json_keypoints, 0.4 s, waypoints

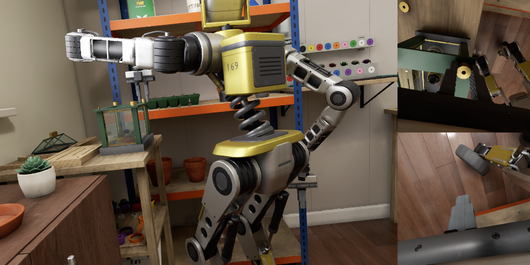R -24 -270 528, -9 11 -99, 64 77 3, 0. L 431 140 1007, 0 0 -100, -63 -77 0, 21. Base. Camera -625 618 1033, 81 -57 -17, -59 -80 -10
{"right": {"points": [-13.6, -283.7, 646.8, -30.2, -277.8, 527.7, -17.5, -262.4, 528.3]}, "left": {"points": [431.6, 140.1, 1126.8, 418.4, 124.3, 1006.8, 444.2, 155.8, 1006.8]}, "base": [0.0, 0.0, 0.000]}

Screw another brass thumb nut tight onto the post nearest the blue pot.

{"right": {"points": [-14.1, -284.1, 646.9, -30.7, -278.3, 527.8, -17.8, -262.7, 528.5]}, "left": {"points": [431.9, 140.3, 1126.1, 421.2, 126.2, 1006.2, 441.9, 154.3, 1006.1]}, "base": [0.0, 0.1, 0.000]}
